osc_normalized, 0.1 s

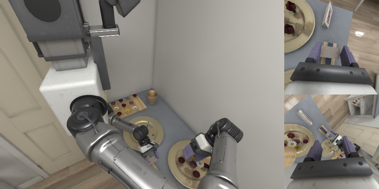R 413 -332 409, -58 2 -82, -81 11 58, 60. L 293 -200 140, 24 -68 -69, -94 -34 0, 57. Base. Camera 151 -542 975, 17 73 -66, 97 -23 0

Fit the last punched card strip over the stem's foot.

[0.000, 0.000, 0.000, 0.000, 0.000, 0.000, -0.28, -0.002, 0.038, 0.146, 0.002, -0.001, -0.010, 0.03, 0.000, 0.000, 0.000]
